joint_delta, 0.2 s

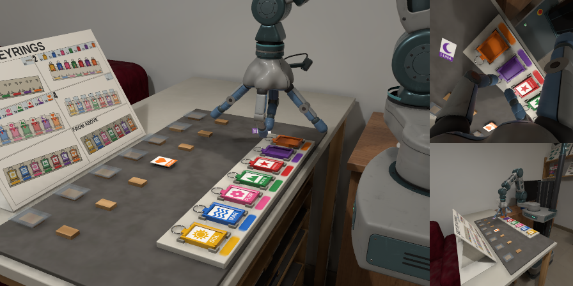R joints 70 -74 7 128 -1 46 -90, 413 -132 922, -1 1 -100, -8 100 1, 25, tips 0 -22 158, 124 0 138, 0 22 158, -124 0 138. Torso joints 592. Camera 106 743 1276, 41 -82 -39, -89 -45 0

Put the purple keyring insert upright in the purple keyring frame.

R554522567411507520369500t500500500i501500500m500500500r499500500 T501
